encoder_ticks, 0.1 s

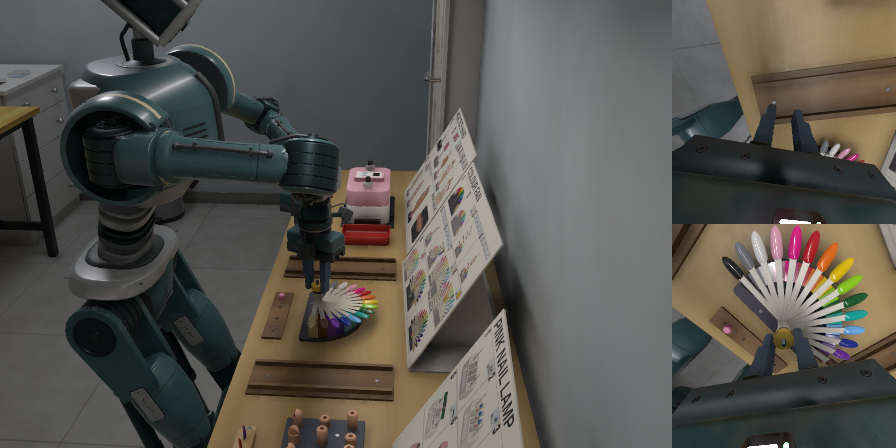R joints 90 9 -118 107 -99 63 -142, 333 7 79, 1 0 -100, 88 -47 1, 27. L joints 31 61 -61 133 54 -89 135, 284 229 73, 0 1 -100, 94 -35 0, 23. Torso joints 420. Base. Camera 486 -1242 781, -8 91 -41, 100 8 -1
3075,2146,700,3264,919,2763,438,27,2396,2746,1353,3563,2660,1035,3580,23,420,0,0,2048

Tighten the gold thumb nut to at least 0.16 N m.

3077,2145,698,3267,915,2761,418,0,2396,2746,1353,3563,2660,1035,3581,23,420,0,0,2048
